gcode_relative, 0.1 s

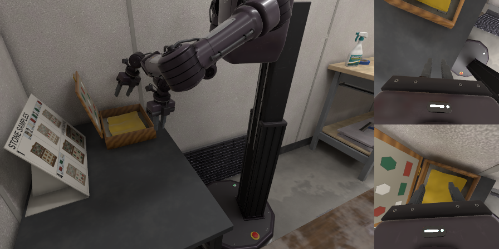R 593 -231 975, 50 -13 -86, -68 -67 -29, 61. L 403 51 927, 16 -5 -99, -83 -55 -10, 22. Base. Camera 362 844 1393, -9 -86 -50, -99 11 -1

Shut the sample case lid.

T1 G91 G1 X6.3 Y5.6 Z8.3 A-1.7 B-1.8 C3.3 S84.3
T2 G91 G1 X-13.4 Y20.6 Z1.6 A0.2 B1.1 C2.5 S22.2
